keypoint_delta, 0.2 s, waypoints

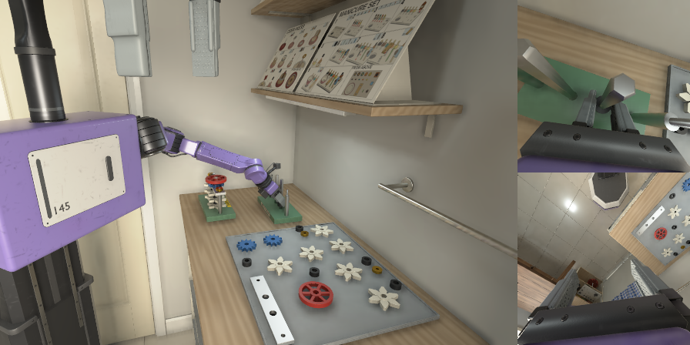R -79 -9 306, 0 100 0, 39 0 92, 94. L 103 513 1206, 58 77 28, 44 0 -90, 29. Base. Camera 572, 0 30 95, 100 -1 0

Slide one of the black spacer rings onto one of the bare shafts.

R500500500 L499512500507501487494501514 B500500500
